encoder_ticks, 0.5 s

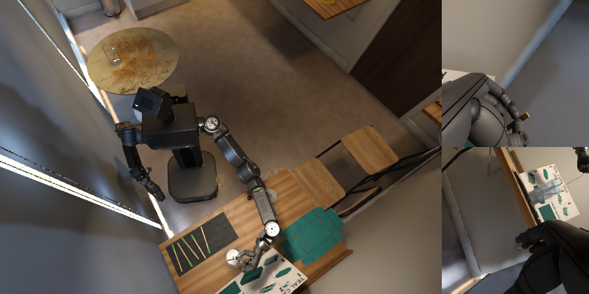R joints -45 24 0 135 -134 34 124, 301 -170 798, 45 4 -89, 56 77 32, 81, tips 13 -10 103, 18 89 104, 3 90 105, -11 90 102, -24 88 86. L joints 77 32 -39 37 118 -61 14, 726 236 1172, 3 -98 -21, -100 -3 -2, 0, tips 15 -29 90, 16 -43 91, 6 -37 56, -8 -35 50, -18 -34 45. Torso joints 724. Base. Camera 676 181 2205, -42 5 -91, 13 99 0
1541,2326,2051,3589,522,2440,3458,81,13,-10,103,18,89,104,3,90,105,-11,90,102,-24,88,86,2918,2410,1604,2470,3388,1359,2208,0,15,-29,90,16,-43,91,6,-37,56,-8,-35,50,-18,-34,45,724,0,0,2048

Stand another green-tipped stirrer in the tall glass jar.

1541,2326,2051,3590,521,2441,3459,81,13,-10,103,18,89,104,3,90,105,-11,90,102,-24,88,86,2900,2431,1579,2478,3434,1370,2213,0,15,-33,89,16,-41,90,6,-37,56,-9,-34,50,-18,-34,45,724,0,0,2048
